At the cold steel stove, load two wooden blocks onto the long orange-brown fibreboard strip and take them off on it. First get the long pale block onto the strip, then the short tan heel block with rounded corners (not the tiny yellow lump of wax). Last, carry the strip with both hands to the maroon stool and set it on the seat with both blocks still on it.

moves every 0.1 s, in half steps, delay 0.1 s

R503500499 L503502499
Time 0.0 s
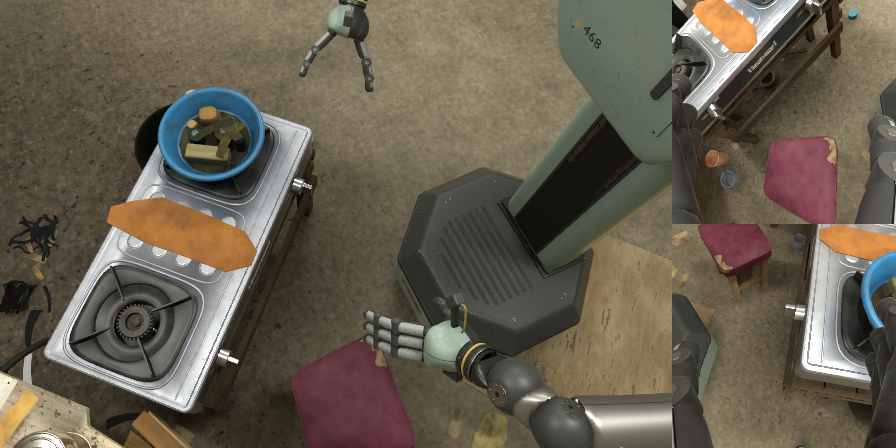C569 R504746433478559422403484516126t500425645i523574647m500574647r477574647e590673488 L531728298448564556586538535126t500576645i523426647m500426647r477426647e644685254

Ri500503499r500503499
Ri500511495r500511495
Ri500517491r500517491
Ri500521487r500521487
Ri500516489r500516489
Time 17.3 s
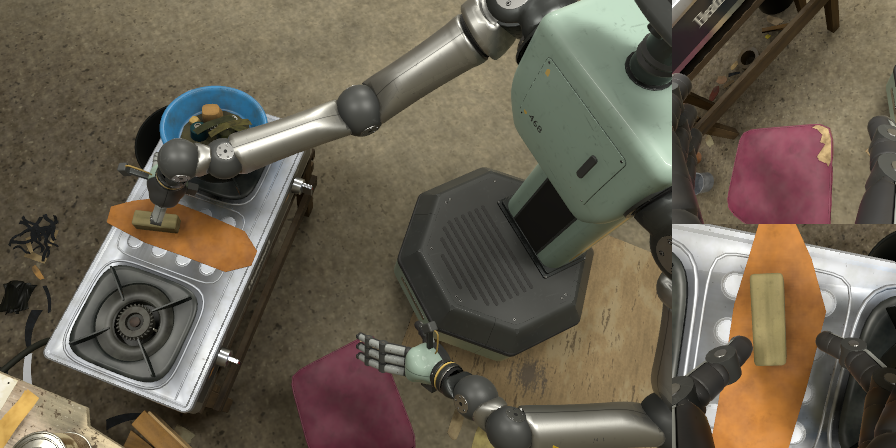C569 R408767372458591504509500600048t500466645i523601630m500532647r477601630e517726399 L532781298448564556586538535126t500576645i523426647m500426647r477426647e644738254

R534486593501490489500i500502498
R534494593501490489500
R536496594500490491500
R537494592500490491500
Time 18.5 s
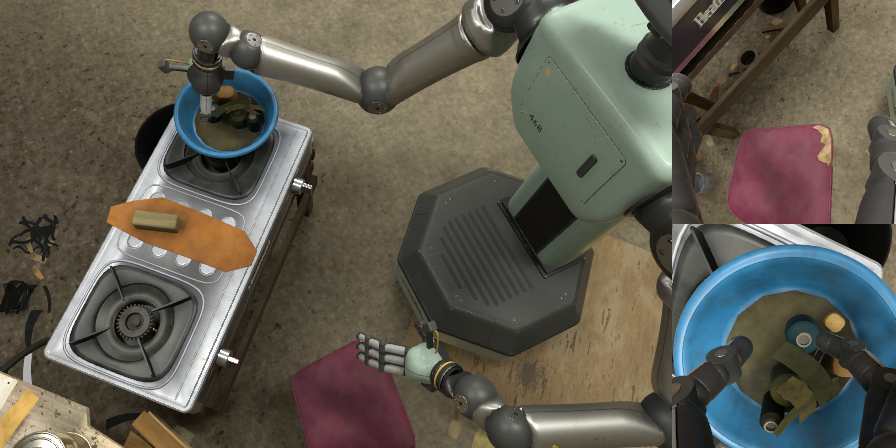C569 R429762430475597497489500599047t500467645i523601631m500532647r477602629e528740420 L532780298448565556586538535126t500576645i523426647m500426647r477426647e644738254

hold
hold
hold
hold
hold
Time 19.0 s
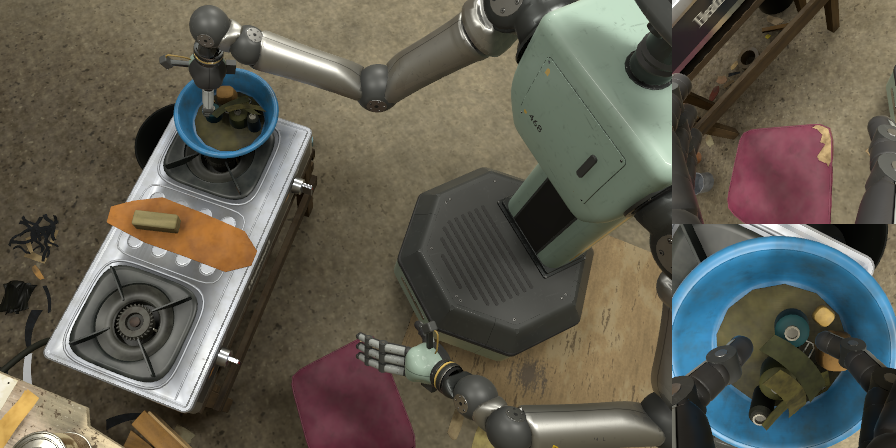C569 R430762431477597497488500599047t500467645i523601631m500532647r477602629e528740422 L532781298448565556586538535126t500576645i523426647m500426647r477426647e644738254

R511500510501492503500
R522500519502484505500
R535500529505476509500
R542500537507468510500
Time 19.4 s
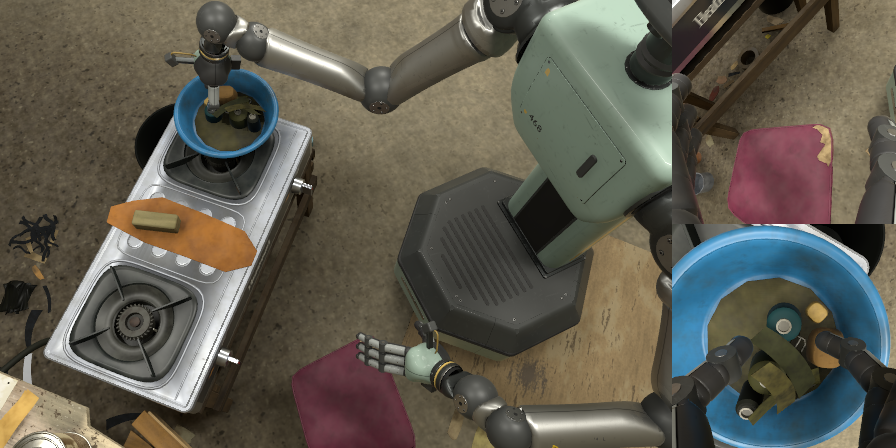C569 R433762434474597496480498598047t500467645i523601631m500532647r477602629e530742421 L532780298448565556586538535126t500576645i523426647m500426647r477426647e644738254

R545500541506464511500e523518478
R547500541504464511500
R548500540507466510500
R545500541507464510500
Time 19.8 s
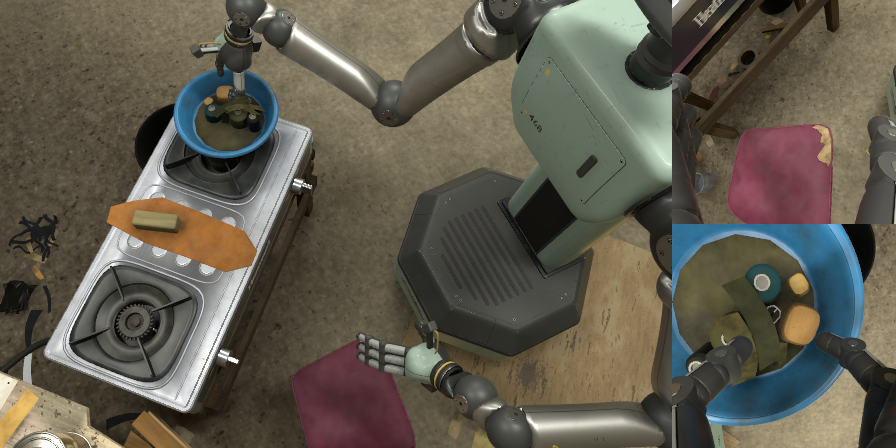C569 R444762444467594493453490588047t500467645i523601631m500532647r477602629e538747415 L532781298448565556586538535126t500576645i523426647m500426647r477426647e644738254

R544500542506464511500
R544498542506464511500
R547498541507464510500
R545500541507466510500
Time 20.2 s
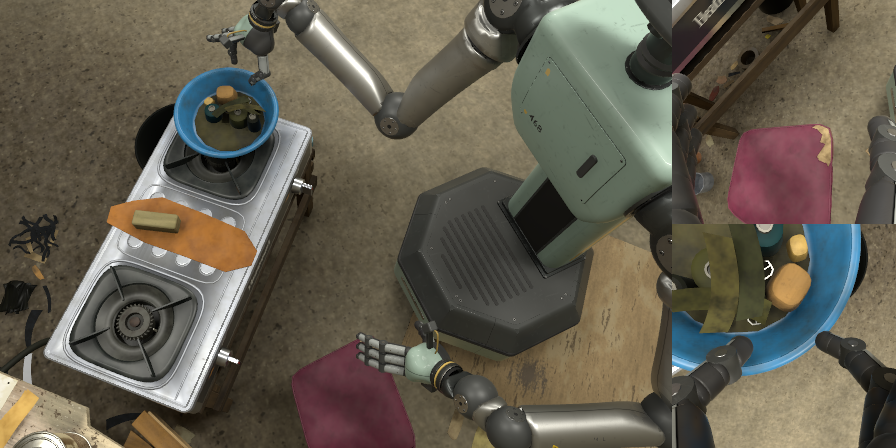C569 R452762453462592488434482573047t500467645i523601631m500532647r477602629e539747409 L532780298448565556586538535126t500576645i523426647m500426647r477426647e644738254

R541508539504468506500
R535518534501470503500
R517534515494480493500
R501548498490492484500
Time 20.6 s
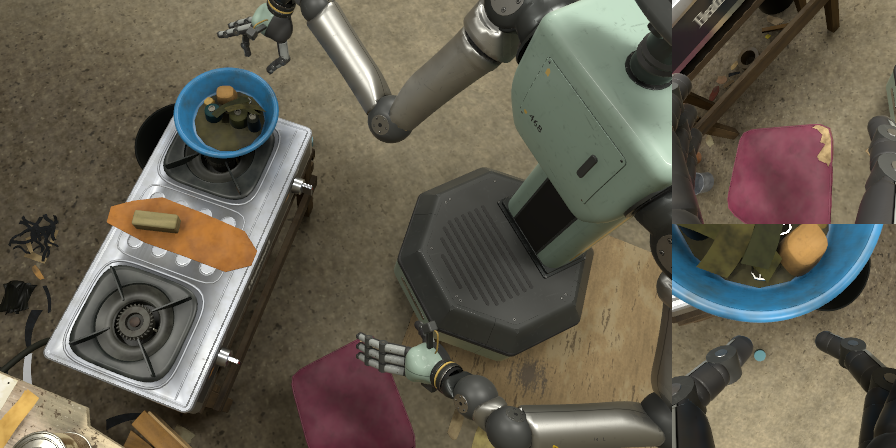C569 R460766460464591479419481555047t500467645i523601631m500532647r477602629e534744406 L532780298448565556586538535126t500576645i523426647m500426647r477426647e644738254

R495548491491498485500
R496536489495500491500
R499516493
R501504498
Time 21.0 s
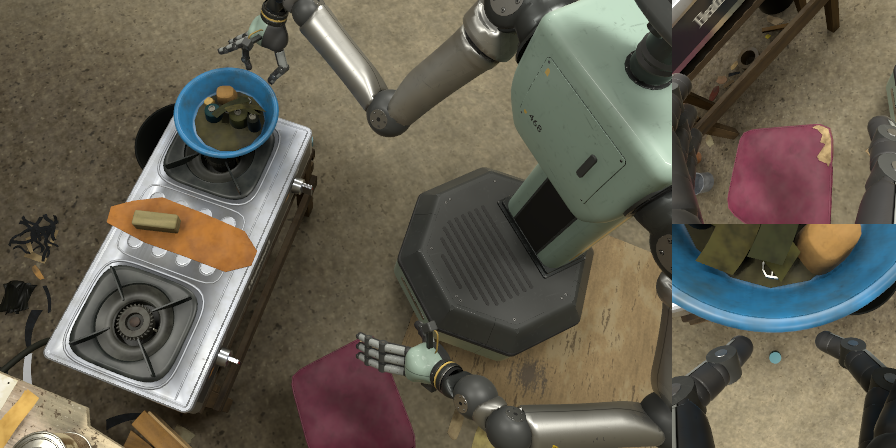C569 R459774458471592474417489555047t500467645i523601631m500532647r477602629e534745409 L532780298448565556586538535126t500576645i523426647m500426647r477426647e644738254

hold
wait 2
R500498496
R498500490
R496500489
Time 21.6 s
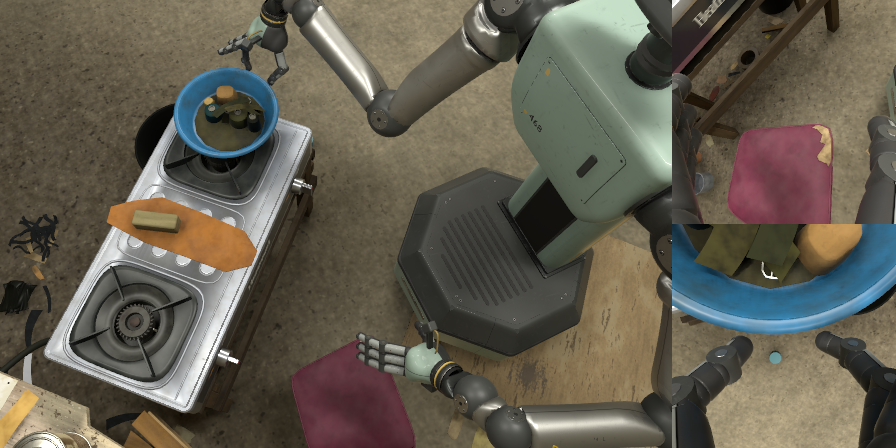C569 R459774458471592474417489555047t500467645i523601631m500532647r477602629e535745409 L532780298448565556586538535126t500576645i523426647m500426647r477426647e644738254

R495500491
R493500492500498500500
R493500492500496500500
R493498492500494500500
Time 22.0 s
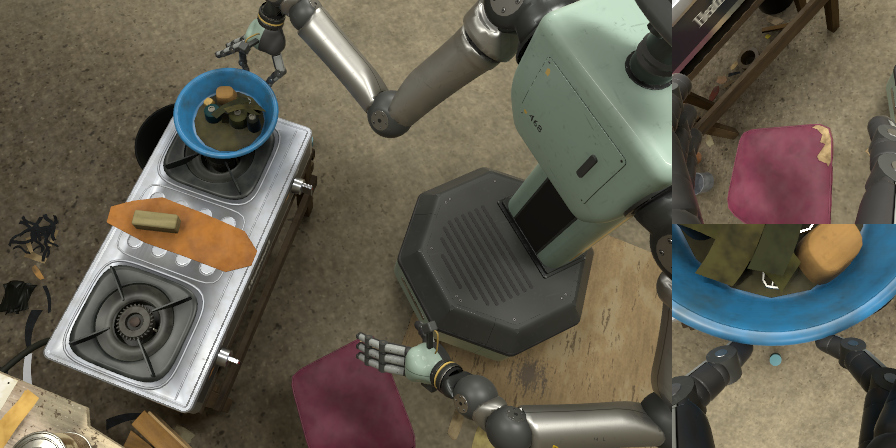C569 R457774456471592474417490555047t500467645i523601631m500532647r477602629e535745409 L532780298448565556586538535126t500576645i523426647m500426647r477426647e644738254

R493498492
R493500492500496500500
R493500490500496500500
R493500490499496502500
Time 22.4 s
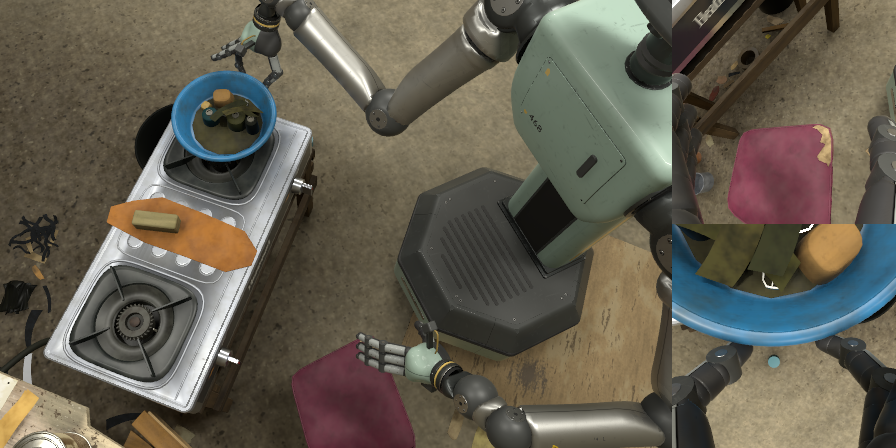C569 R455774454473592473415490551047t500467645i523601631m500532647r477602629e533744409 L532780298448565556586538535126t500576645i523426647m500426647r477426647e644738254

R493498492499496502500
R493498492500496500500
R493500492500496500500m500501500
R493500490500496500500
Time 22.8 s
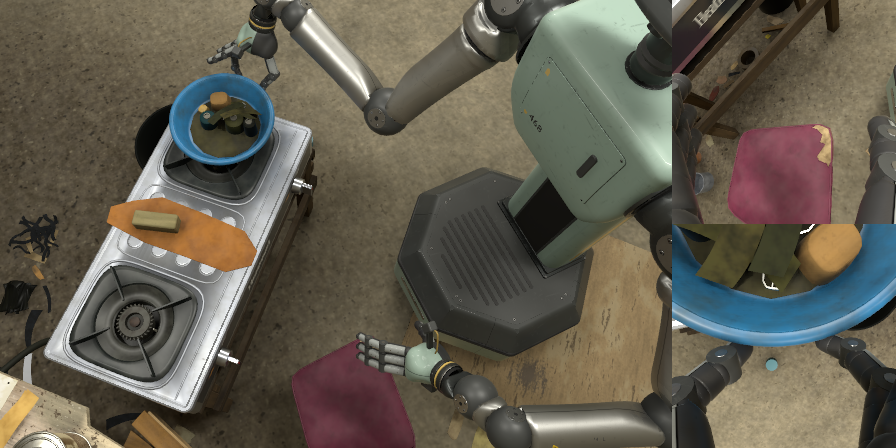C569 R453774453473592472414490549047t500467645i523601631m500532647r477602629e533743409 L532780298448565556586538535126t500576645i523426647m500426647r477426647e644738254

R493500490500496500500t500499500
R494500493500496500500
R493500492499496502500
R493500492499496502500
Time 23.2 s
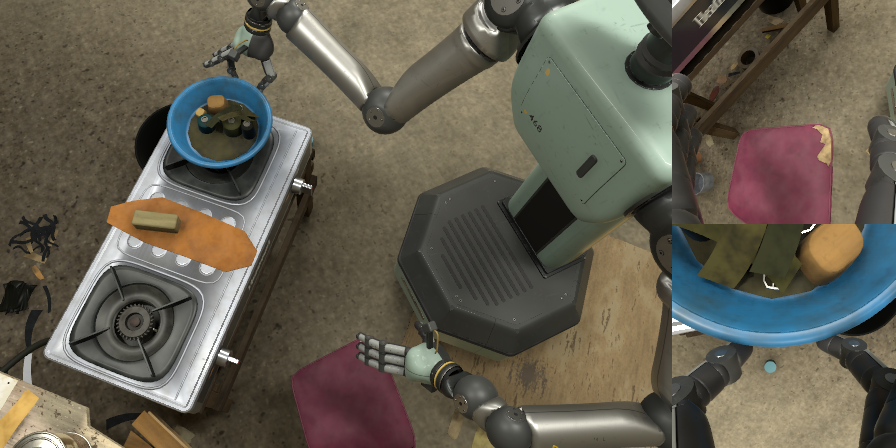C569 R451774451474592471412490546049t500466645i523601631m500533647r477602629e531743410 L532780298448565556586538535126t500576645i523426647m500426647r477426647e644738254

R493500492500496500500m500499500
R494498493
R493498490500496500500
R493500490
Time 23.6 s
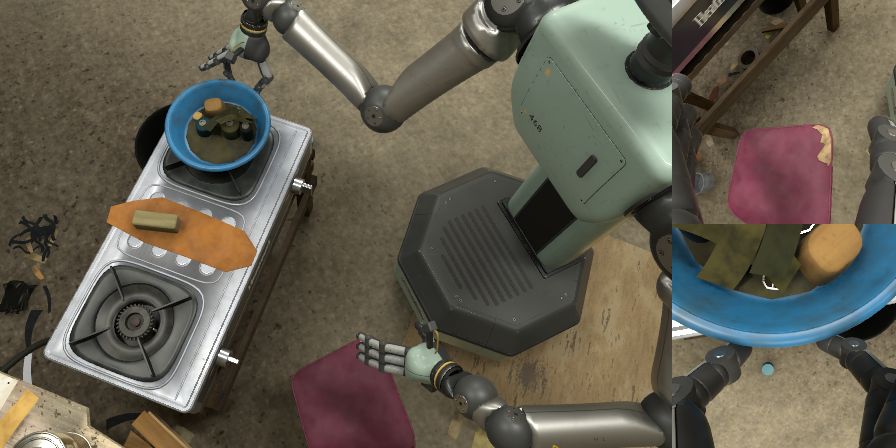C569 R449774450475592470411490544049t500466645i523601631m500532647r477602629e531742410 L532781298448565556586538535126t500576645i523426647m500426647r477426647e644738254

R493500492502496501500
R494498493502496501500
R494498493500496500500
R493500490499496502500
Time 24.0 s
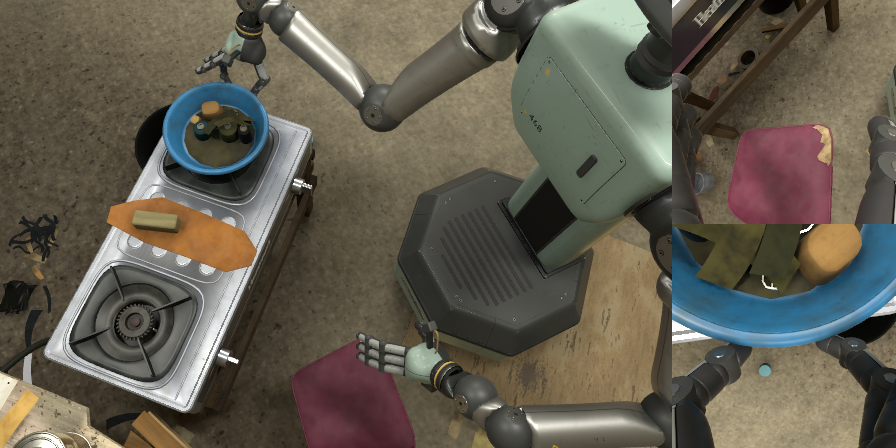C569 R447774448476592470410490541048t500466645i523601631m500532647r477602629e530742410 L532780298448565556586538535126t500576645i523426647m500426647r477426647e644738254

R493500490499496502500
R493500490500496500500
R493498492500496500500
R494500493500496500500
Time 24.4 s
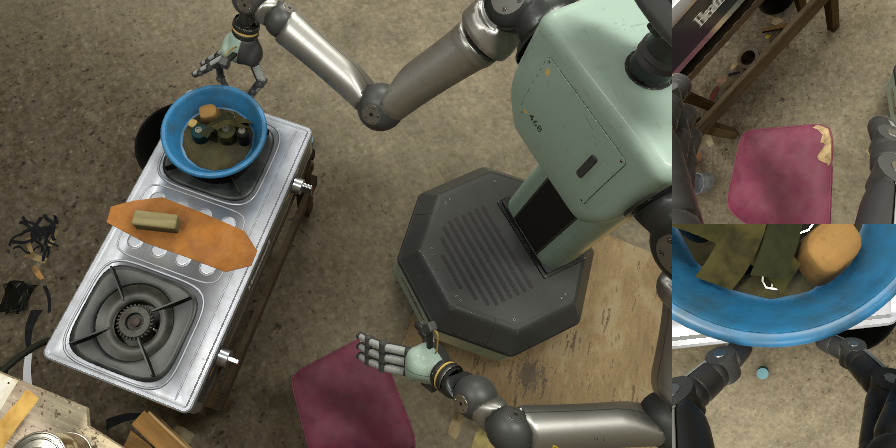C569 R445774446477592469408490539048t500466645i523601631m500532647r477602629e529741411 L532780298448565556586538535126t500576645i523426647m500426647r477426647e644738254

R498500495
hold
hold
hold
hold
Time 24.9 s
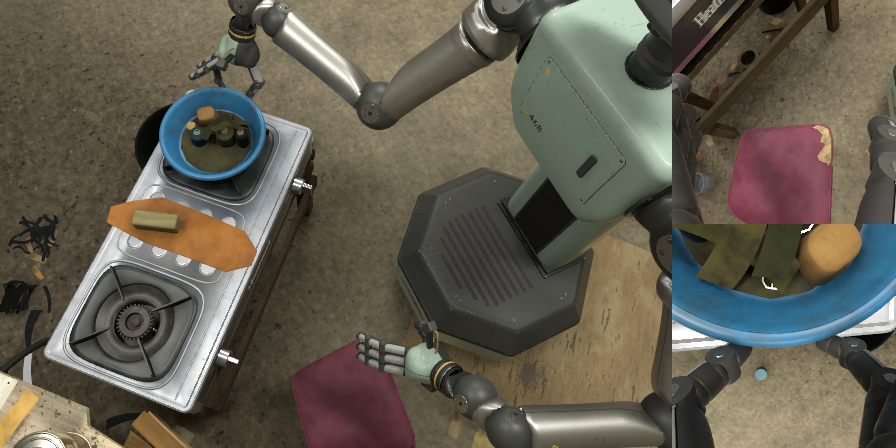C569 R444774445477592469408490537048t500466645i523601631m500532647r477602629e529740411 L532780298448565556586538535126t500576645i523426647m500426647r477426647e644738254

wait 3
R509496515
R513486528501500503500
R511454525504502511500
R505430509507504519500
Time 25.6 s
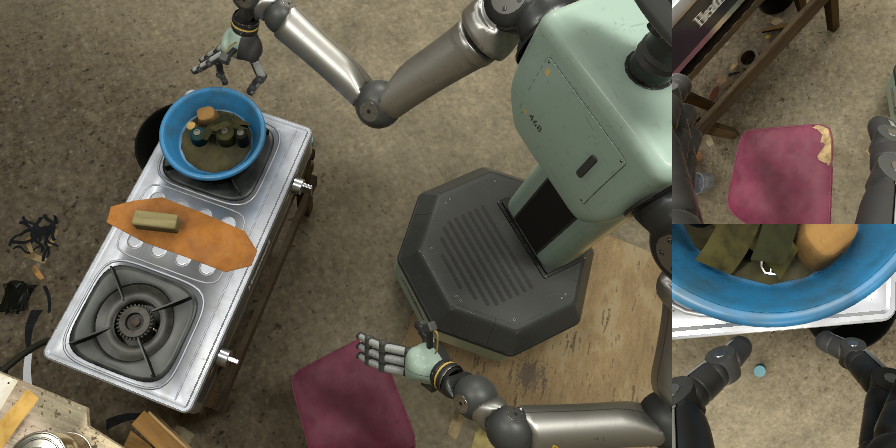C569 R446772449476592469408488537048t500466645i523601631m500532647r477602629e528740412 L532780298448565556586538535126t500576645i523426647m500426647r477426647e644738254

R495440491506514511500
R486468478502528501500e504504500
R480490476501534494500e508508510
R480498476499534493500e509510518
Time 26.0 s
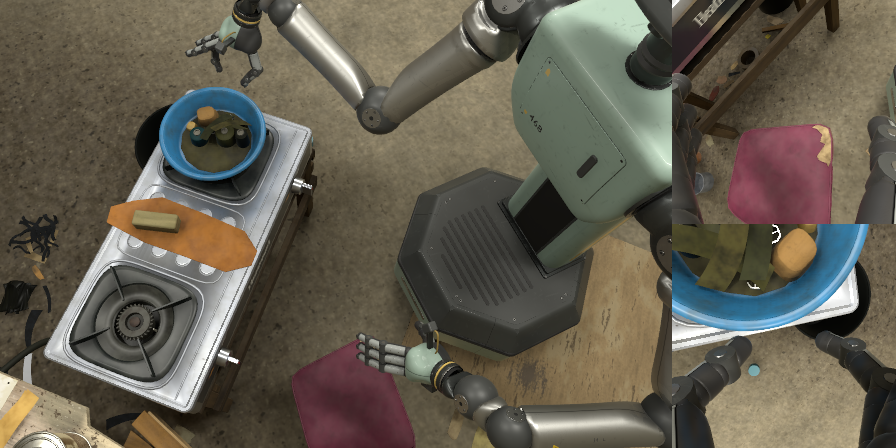C569 R443761447467592478417482552048t500466645i523601631m500532647r477602629e529741408 L532781298448565556586538535126t500576645i523426647m500426647r477426647e644738254

R482502476497534492500
R480500476497534492500
R480500476498534490500
R480500476497534492500
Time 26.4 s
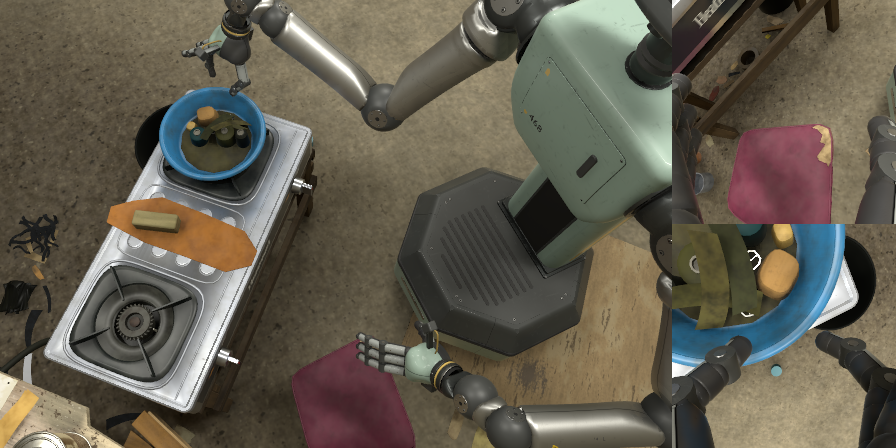C569 R439761442468593484430488570048t500466645i523601631m500532647r477602629e531742411 L532780298448565556586538535126t500576645i523426647m500426647r477426647e644738254

R480500476497534492500
R481500474497532492500
R480500476497534492500
R480500476497534492500
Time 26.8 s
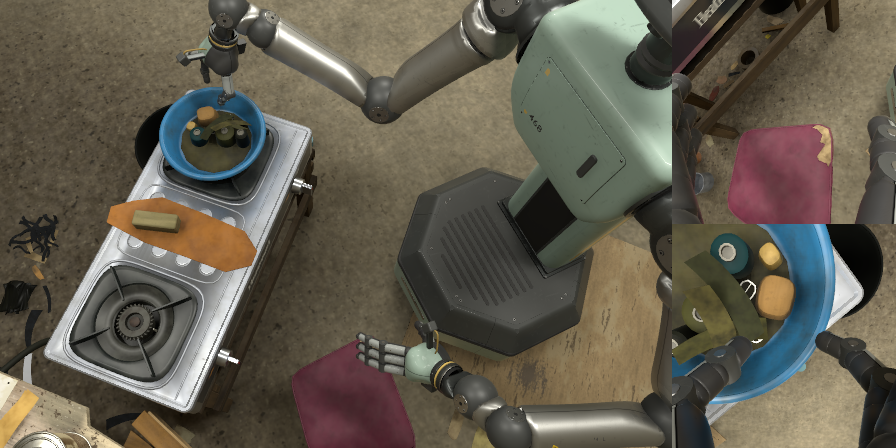C569 R434761437471595489450494586048t500466645i523601631m500532647r477602629e531743416 L532780298448565556586538535126t500576645i523426647m500426647r477426647e644738254

R480500476497532492500
R482500476497530492500
R486500483498526495500
R492500488500518496500
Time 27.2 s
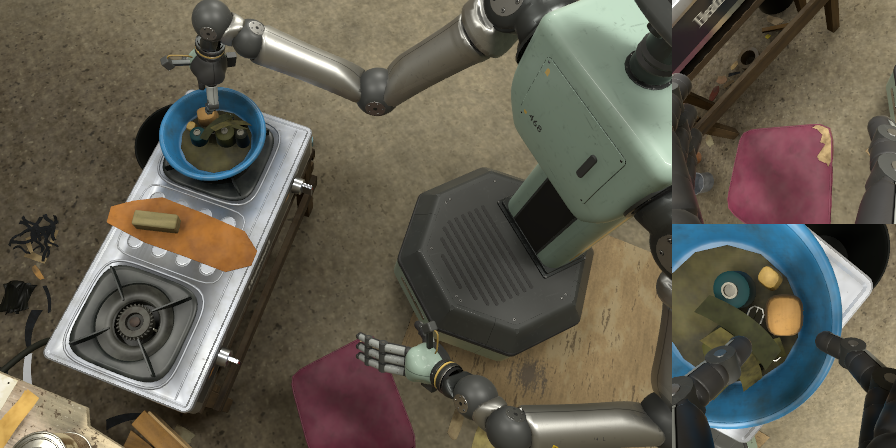C569 R429762432475597494474499597048t500466645i523601631m500532647r477602629e527740420 L532781298448565556586538535126t500576645i523426647m500426647r477426647e644738254

R498498495501508498500
R501498498500502500500
hold
hold
hold
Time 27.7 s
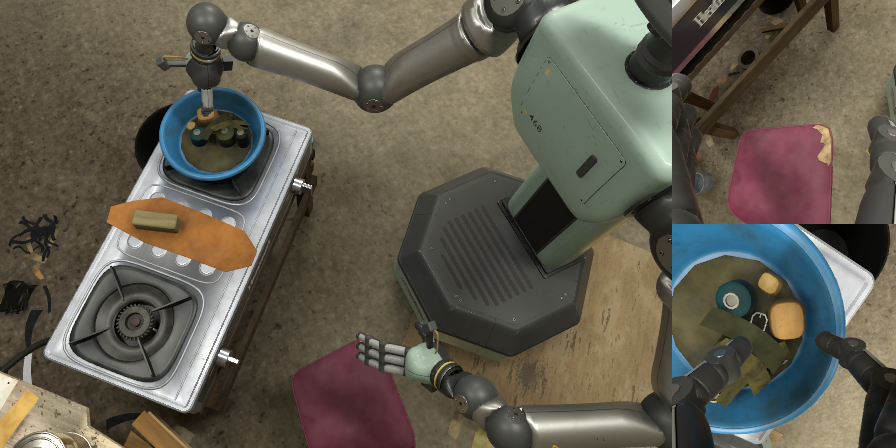C569 R429761431476597495478500597048t500466645i523601631m500532647r477602629e527739420 L532781298448565556586538535126t500576645i523426647m500426647r477426647e644738254

hold
R502500496
hold
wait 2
R500508500501506498500t500501500i500502498m500498500
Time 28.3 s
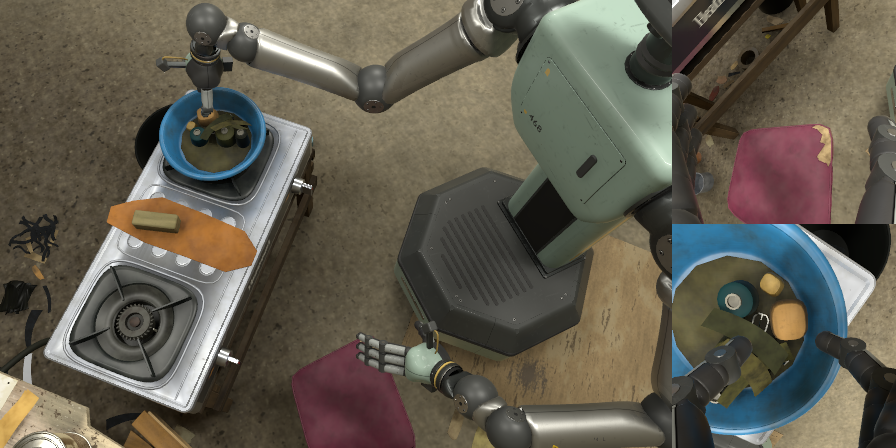C569 R428761431476597495477500597048t500466645i523601631m500532647r477602629e527739420 L532781298448565556586538535126t500576645i523426647m500426647r477426647e644738254

R500518500499514497500t500504500i500501499m500493499r500498501
R497528501500520496500t500501500i500502498m500499500r500500499
R497532501501524494500t500501500i500503497r500501499
R497532501501524494500
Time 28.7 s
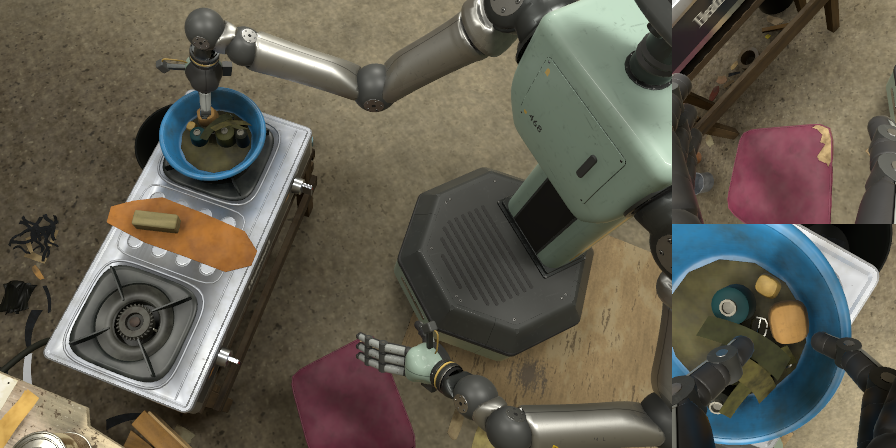C569 R428765431478598497486500599043t500468645i523600632m500528646r477601630e526739421 L532780298448565556586538535126t500576645i523426647m500426647r477426647e644738254

R498532499500522496500
R498532499502518496500
R500530500501512498500t500502500i500503498m500499500
R502526501t500503500i500502498m500496500r500499501
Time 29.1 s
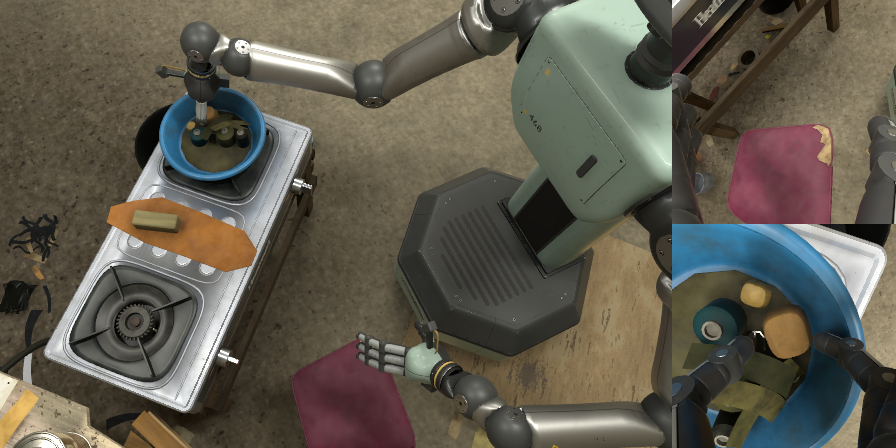C569 R427772431482598500503500600044t500468645i523600631m500530646r477603629e526738423 L532780298448565556586538535126t500576645i523426647m500426647r477426647e644738254

R503526499t500506499i500499500m500491498r500496504
R503520499t500501500i500501499m500501500r500501500
R503516499500500500500r500501499
R504510500m500507502
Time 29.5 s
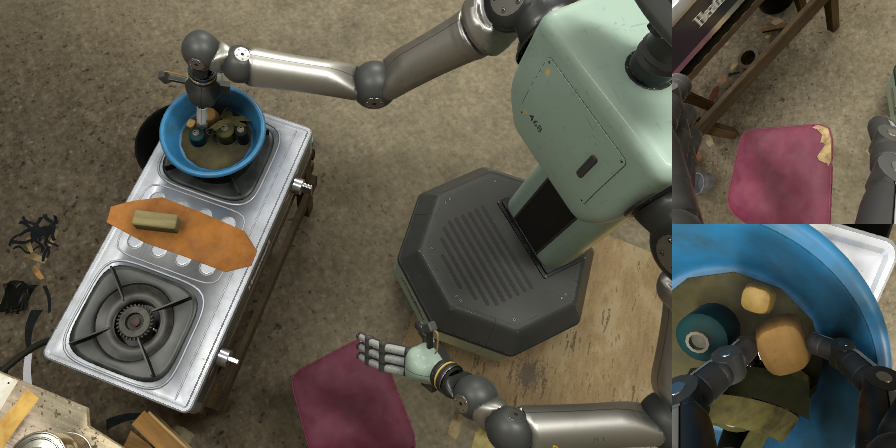C569 R427777431482598501505500600036t500471645i523601630m500524645r477602630e526739423 L532781298448565556586538535126t500576645i523426647m500426647r477426647e644738254

Rt500499500m500506501
hold
Rt500501501m500503501
Rt500504500m500501500
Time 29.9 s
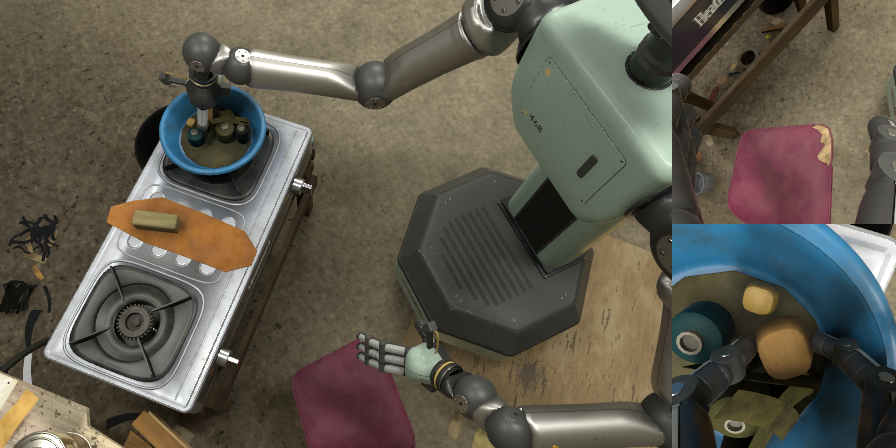C569 R427778431482598501505500600039t500470645i523602629m500527646r477601630e527739423 L532781298448565556586538535126t500576645i523426647m500426647r477426647e644738254

Rt500505500
R502504501t500501500m500499500
Rt500506498i500498502m500490497r500499500
Rt500512496i500494505m500481494r500497503
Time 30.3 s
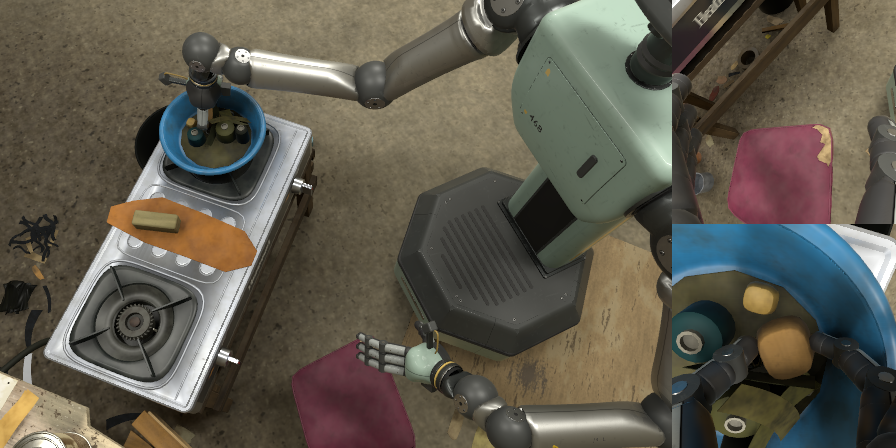C569 R427778431482598501505500600037t500472645i523602629m500527646r477601630e526739423 L532780298448564556586538535126t500576645i523426647m500426647r477426647e644738254

Rt500517495m500476492r500494505
Ri500494505m500478492r500492506
Rt500517495i500494505m500477492
Ri500493505r500494505
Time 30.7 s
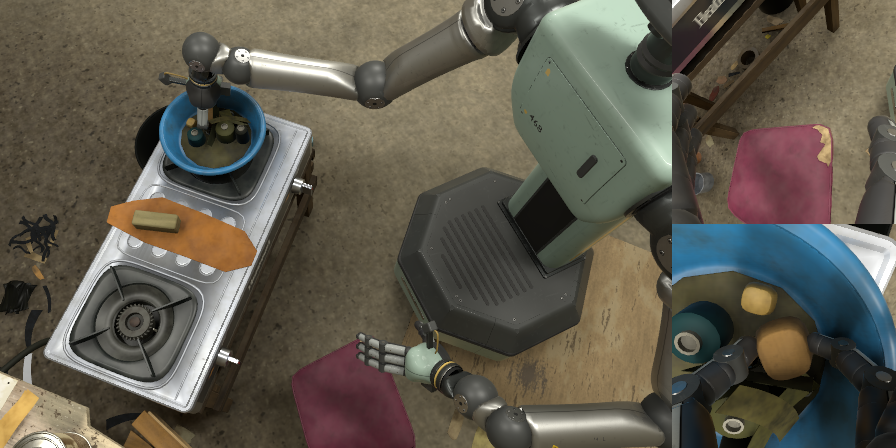C569 R427778431482598501505500600034t500472645i523597634m500524646r477597634e526739423 L532780298448565556586538535126t500576645i523426647m500426647r477426647e644738254

Ri500493505r500493505
hold
R504500500499500506500i500495503r500493505
R506496501499500511500
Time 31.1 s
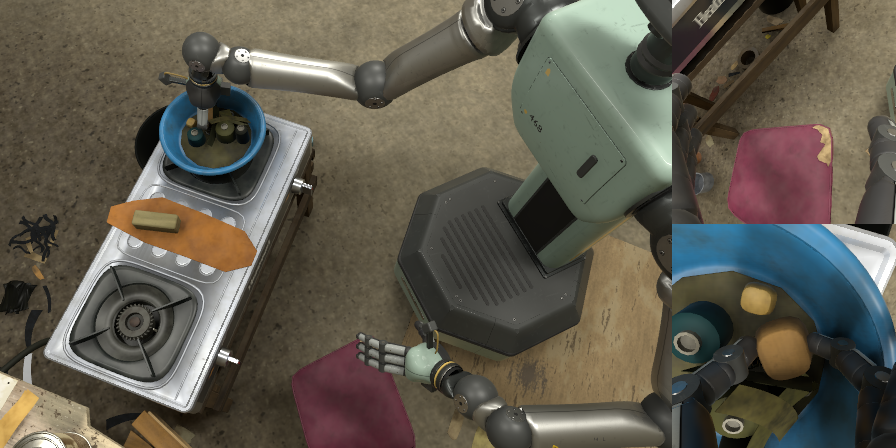C569 R427778431483598501505500600033t500472645i523589640m500523646r477595635e526739423 L532780298448565556586538535126t500576645i523426647m500426647r477426647e644738254

R508494502500500515500r500493505
R510490502500500520500i500497501
R510490502500500520500i500497501r500493504
R510490502500500520500i500497502r500494504
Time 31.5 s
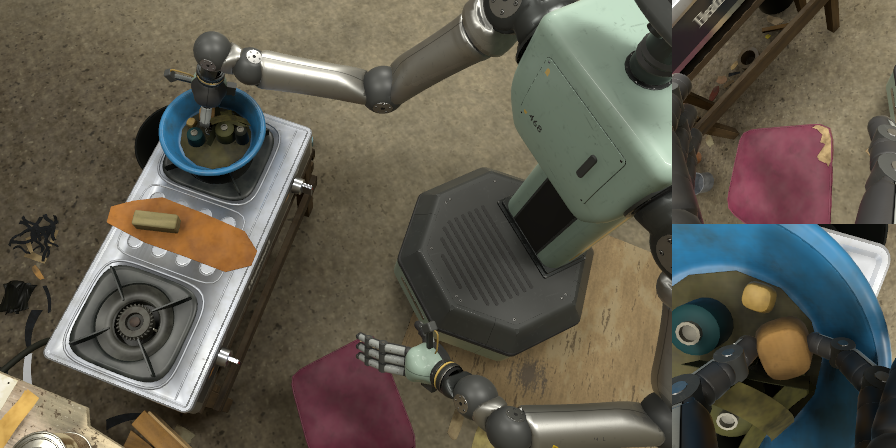C569 R427777432472596502505500600034t500472645i523585642m500524646r477591638e532743422 L532781298448565556586538535126t500576645i523426647m500426647r477426647e644738254

R509490504501500518500i500495502r500495503
R507490503501500518500i500496502r500495503
R505492503501500518500t500512497i500498501m500484495r500497502
R508492502500500513500t500508498i500497501m500490497r500497501
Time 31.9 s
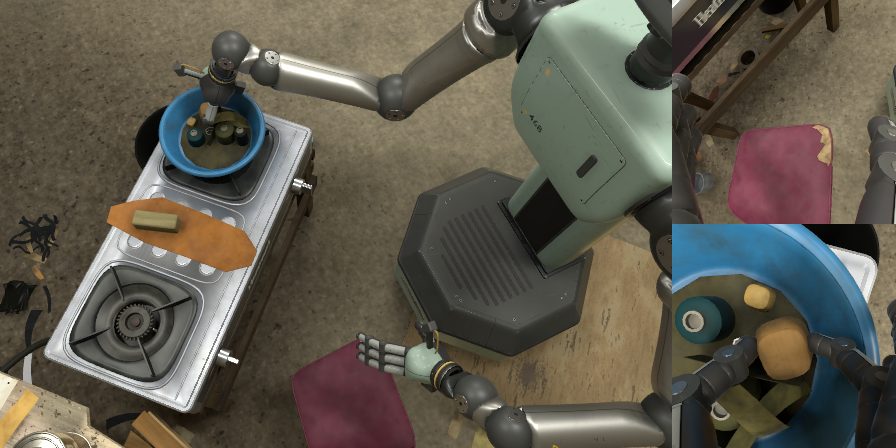C569 R429774433458591502505500600034t500472645i523579645m500524646r477584643e541749420 L532780298448565556586538535126t500576645i523426647m500426647r477426647e644738254

R506494501500500509500i500498501r500499500
hold
Rm500489497r500497501
hold
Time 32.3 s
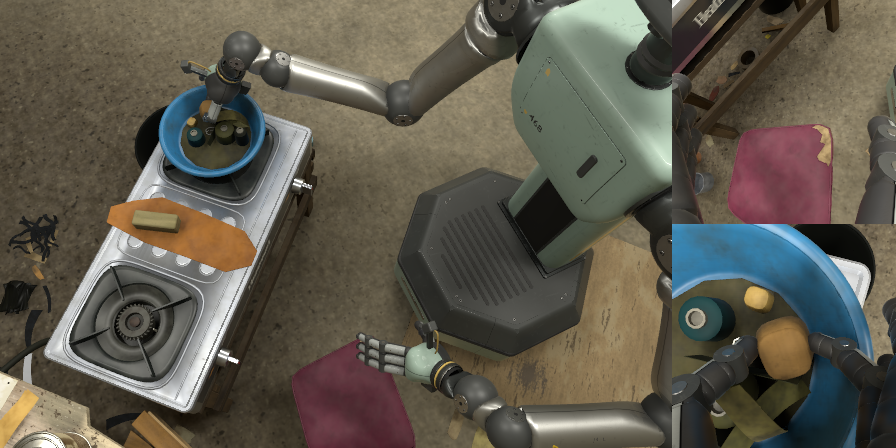C569 R429773433453588502505500600035t500472645i523578645m500525646r477582643e543750419 L532780298448565556586538535126t500576645i523426647m500426647r477426647e644738254

R498498499
R487490499500500496500r500497501
R477480498501500494500
R474460495500500491500
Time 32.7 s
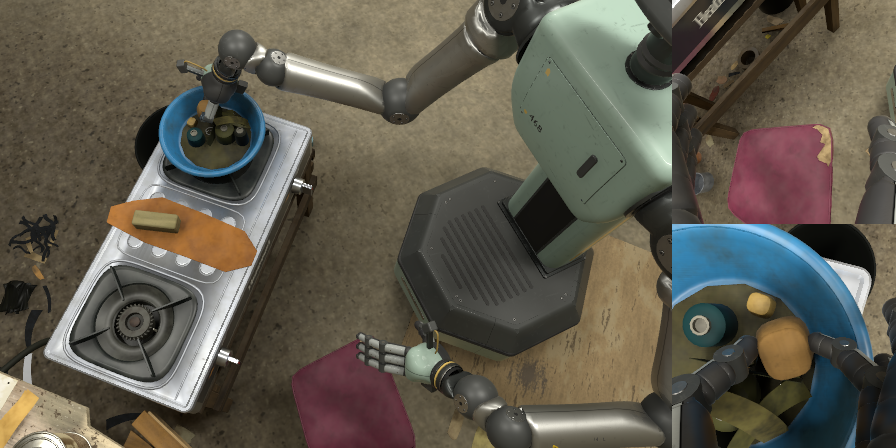C569 R427772433455589502505500600035t500472645i523578645m500525646r477578645e541749419 L532780298448565556586538535126t500576645i523426647m500426647r477426647e644738254

R480442486501500489500
R485436465501502489500t500509498m500488497
R490448440499504488500t500508498m500489497
R492470417499504488500
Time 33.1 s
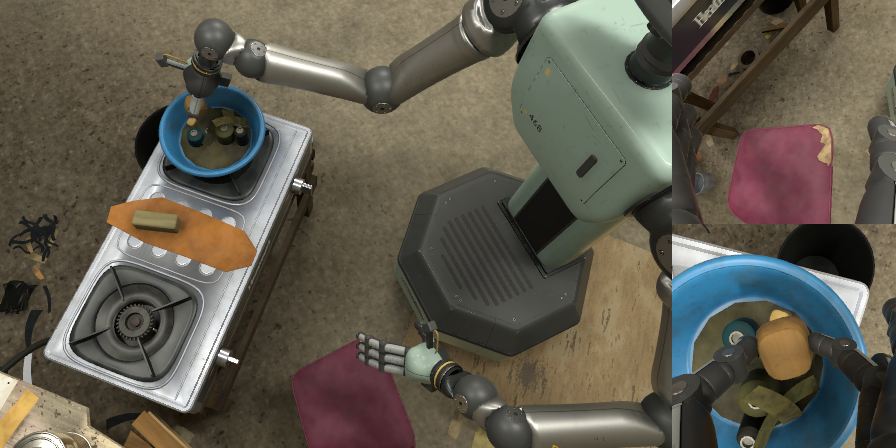C569 R423761427462592502506500600035t500472645i523578645m500525646r477577645e531742422 L532780298448565556586538535126t500576645i523426647m500426647r477426647e644738254

R494490403500504491500m500488497
R498498395499504493500m500489497
R498498395498504495500
R498498395498504495500
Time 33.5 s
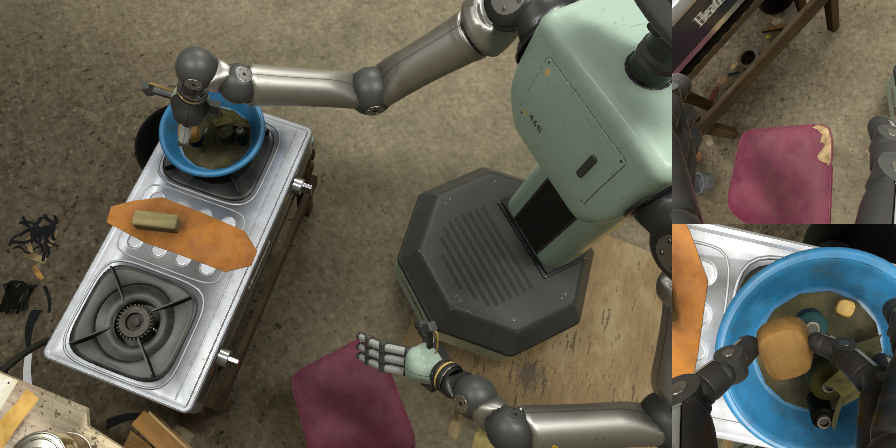C569 R421758406469595503509500600035t500472645i523578645m500525646r477577645e524737418 L532781298448565556586538535126t500576645i523426647m500426647r477426647e644738254

R498500395499504493500
R498500394499506493500
R498498395499506493500
R498498395499504493500
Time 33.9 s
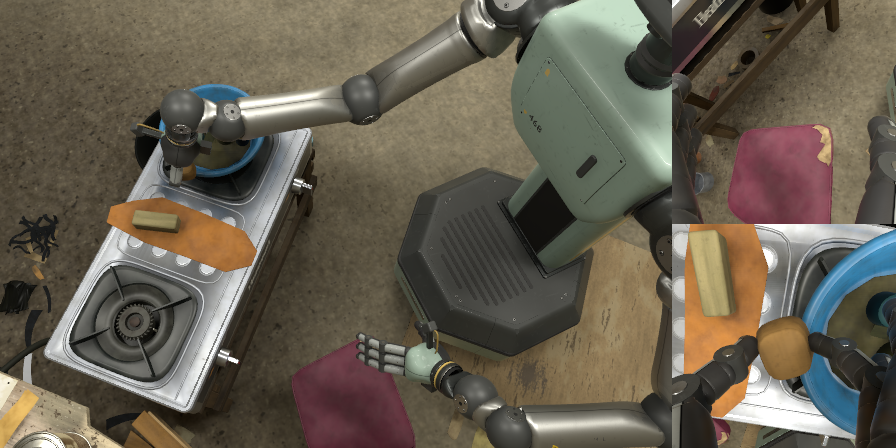C569 R420758380475597503514500599035t500472645i523578645m500525646r477577645e517728405 L532781298448565556586538535126t500576645i523426647m500426647r477426647e644738254

R497504397498504495500m500488497
R500524410500504496500t500510498m500485496
R501544426500504496500t500509498m500488497
R501566454t500510498m500485496e496474465
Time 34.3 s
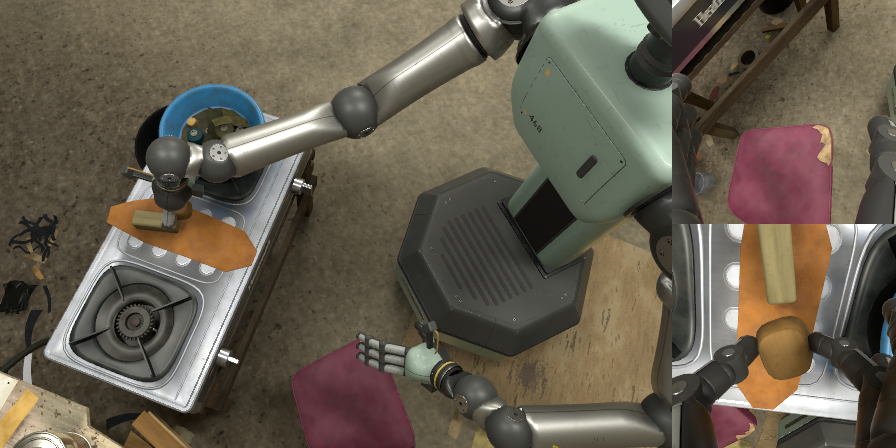C569 R419762362479598504516500599034t500473645i523578645m500525646r477577645e515720394 L532781298448565556586538535126t500576645i523426647m500426647r477426647e644738254

R503578479t500512497m500483495
R505582498t500513496m500480493
R506572501t500515495m500478492
R506552501t500516495m500476491
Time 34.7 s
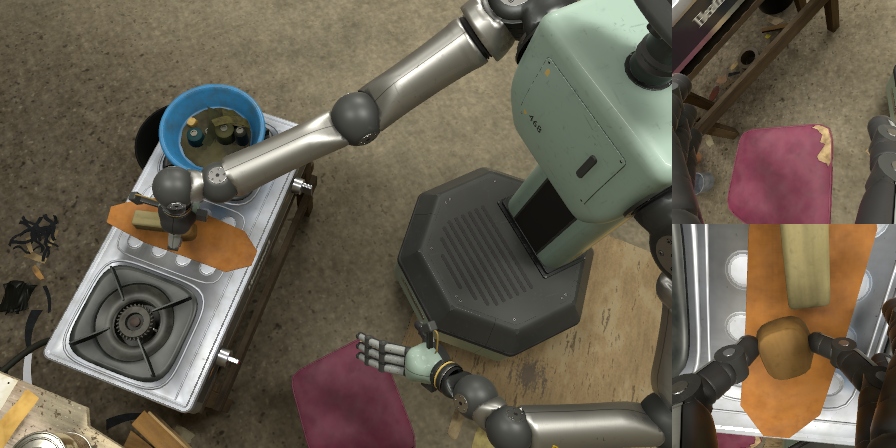C569 R419781358480598504517500599034t500473645i523578645m500525646r477577645e515718389 L532780298448565556586538535126t500576645i523426647m500426647r477426647e644738254

R505530503
R505520504t500513496m500479493
R505516503t500508498i500499500m500487496
R505506503t500507498m500489497
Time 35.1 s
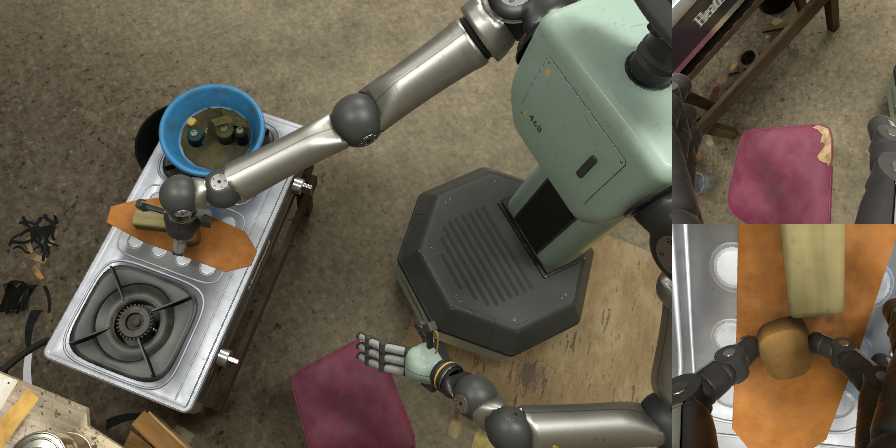C569 R419786358480598503517500599034t500473645i523578646m500525646r477577645e515718388 L532780298448565556586538535126t500576645i523426647m500426647r477426647e644738254

R505500503
R505500503i500501500
hold
hold
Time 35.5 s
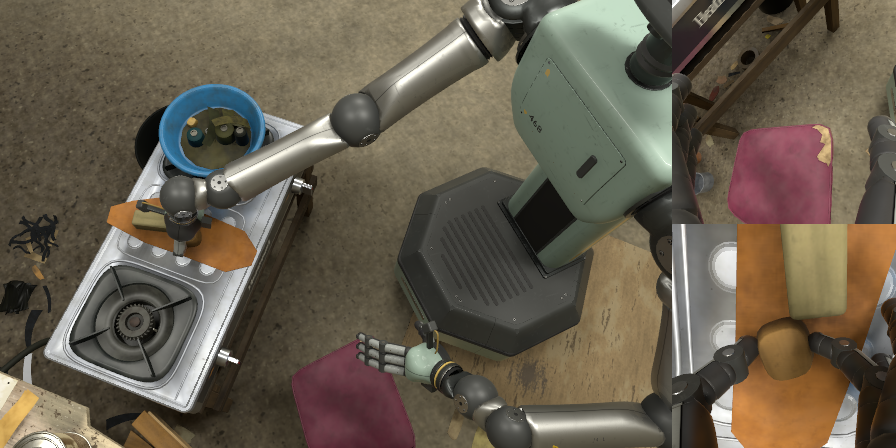C569 R419786358480598503517500599035t500472645i523578646m500525646r477577645e515718388 L532781298448565556586538535126t500576645i523426647m500426647r477426647e644738254

hold
Rt500504499m500494499
Rt500501500m500499500
Rt500499500m500501500
hold
Rt500499500m500501500
Rt500499500m500501500
